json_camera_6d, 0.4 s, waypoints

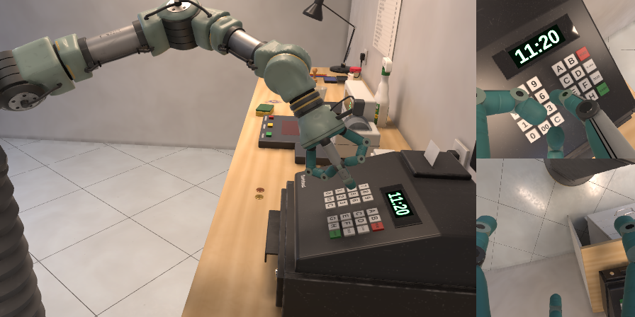R -393 -45 461, -1 91 42, 79 -25 56, 142, tips 0 -82 147, 71 41 147, -71 41 147. L 207 43 747, 48 88 -1, -25 13 -96, 9, tips 0 0 147, 16 -10 108, -17 -10 108. Camera 1466, 0 -91 -41
{"right": {"position": [-0.393, -0.045, 0.461], "rotation": [-0.616, -0.331, 0.715, 0.787, -0.252, 0.562], "gripper": 0.142, "thumb": [0.000, -0.082, 0.147], "index": [0.071, 0.041, 0.147], "middle": [-0.071, 0.041, 0.147]}, "left": {"position": [0.207, 0.043, 0.747], "rotation": [0.840, -0.465, -0.278, -0.247, 0.129, -0.960], "gripper": 0.009, "thumb": [0.000, 0.000, 0.147], "index": [0.016, -0.010, 0.108], "middle": [-0.017, -0.010, 0.108]}}

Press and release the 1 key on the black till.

{"right": {"position": [-0.391, -0.044, 0.461], "rotation": [-0.616, -0.333, 0.714, 0.787, -0.250, 0.563], "gripper": 0.142, "thumb": [0.000, -0.082, 0.147], "index": [0.071, 0.041, 0.147], "middle": [-0.071, 0.041, 0.147]}, "left": {"position": [0.199, 0.038, 0.818], "rotation": [0.843, -0.460, -0.278, -0.247, 0.129, -0.960], "gripper": 0.010, "thumb": [0.000, 0.000, 0.147], "index": [0.016, -0.010, 0.108], "middle": [-0.017, -0.010, 0.108]}}
